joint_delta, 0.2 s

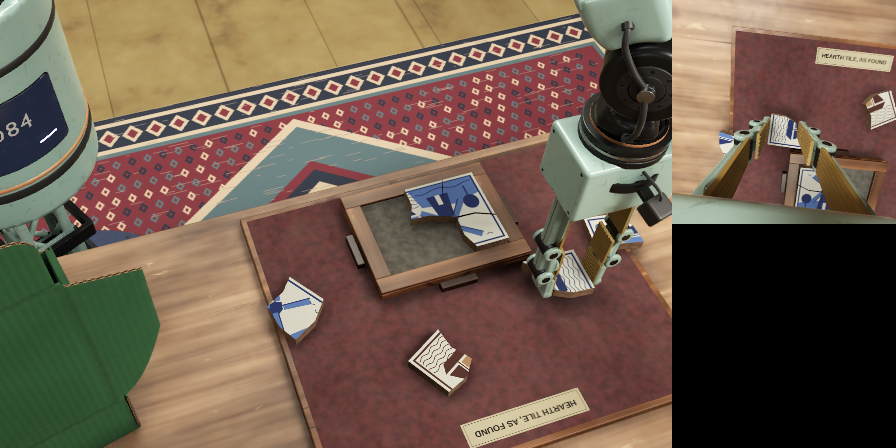R joints -25 55 94 0 30 54, 791 349 57, 0 0 -100, -49 -87 0, 53. Torso joints 256. Camera 988 -267 900, -43 44 -79, 72 70 0

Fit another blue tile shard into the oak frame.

R500478509500513480491
